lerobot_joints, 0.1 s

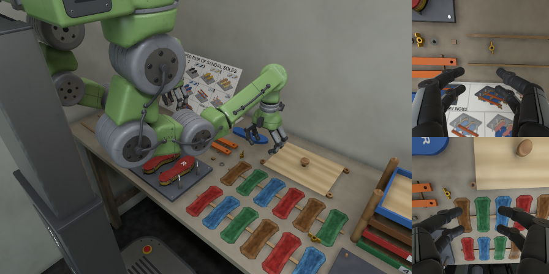R joints 10 -26 84 50 128 137 -151, 467 -264 126, 1 0 -100, -1 -100 0, 57, tips 18 -37 138, 18 37 137, -18 37 137, -18 -37 137. L joints 0 -13 56 75 107 162 18, 470 197 126, 0 0 -100, -1 100 0, 55, tips 18 36 146, 18 -36 146, -18 -36 146, -18 36 146. Torso joints 743. Base. Camera -216 -621 709, 59 55 -59, 67 -74 -1
{"right_j1.pos": 9.7, "right_j2.pos": -25.7, "right_j3.pos": 83.7, "right_j4.pos": 49.7, "right_j5.pos": 128.2, "right_j6.pos": 137.0, "right_j7.pos": -151.0, "right_grip.pos": 46, "right_thumb_x.pos": 18.3, "right_thumb_y.pos": -36.5, "right_thumb_z.pos": 137.8, "right_index_x.pos": 18.4, "right_index_y.pos": 36.9, "right_index_z.pos": 137.4, "right_middle_x.pos": -18.4, "right_middle_y.pos": 37.0, "right_middle_z.pos": 137.1, "right_ring_x.pos": -18.4, "right_ring_y.pos": -36.9, "right_ring_z.pos": 137.0, "left_j1.pos": -0.2, "left_j2.pos": -13.5, "left_j3.pos": 56.4, "left_j4.pos": 74.9, "left_j5.pos": 107.0, "left_j6.pos": 162.4, "left_j7.pos": 18.1, "left_grip.pos": 44, "left_thumb_x.pos": 18.5, "left_thumb_y.pos": 35.5, "left_thumb_z.pos": 146.4, "left_index_x.pos": 18.4, "left_index_y.pos": -35.8, "left_index_z.pos": 146.5, "left_middle_x.pos": -18.4, "left_middle_y.pos": -35.9, "left_middle_z.pos": 146.2, "left_ring_x.pos": -18.4, "left_ring_y.pos": 36.1, "left_ring_z.pos": 146.3, "t1.pos": 742.8, "forward.pos": 0.0, "left.pos": 0.0, "turn_left.pos": 0.0}

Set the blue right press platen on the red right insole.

{"right_j1.pos": 9.7, "right_j2.pos": -25.6, "right_j3.pos": 83.7, "right_j4.pos": 49.7, "right_j5.pos": 128.2, "right_j6.pos": 137.0, "right_j7.pos": -151.0, "right_grip.pos": 69, "right_thumb_x.pos": 18.3, "right_thumb_y.pos": -57.3, "right_thumb_z.pos": 146.0, "right_index_x.pos": 18.4, "right_index_y.pos": 56.2, "right_index_z.pos": 146.6, "right_middle_x.pos": -18.4, "right_middle_y.pos": 56.2, "right_middle_z.pos": 146.3, "right_ring_x.pos": -18.4, "right_ring_y.pos": -56.2, "right_ring_z.pos": 146.2, "left_j1.pos": -0.2, "left_j2.pos": -13.5, "left_j3.pos": 56.4, "left_j4.pos": 74.9, "left_j5.pos": 107.0, "left_j6.pos": 162.3, "left_j7.pos": 18.1, "left_grip.pos": 44, "left_thumb_x.pos": 18.5, "left_thumb_y.pos": 35.1, "left_thumb_z.pos": 146.4, "left_index_x.pos": 18.4, "left_index_y.pos": -35.4, "left_index_z.pos": 146.7, "left_middle_x.pos": -18.4, "left_middle_y.pos": -35.6, "left_middle_z.pos": 146.2, "left_ring_x.pos": -18.4, "left_ring_y.pos": 35.9, "left_ring_z.pos": 146.3, "t1.pos": 742.8, "forward.pos": -0.1, "left.pos": 0.1, "turn_left.pos": 0.0}
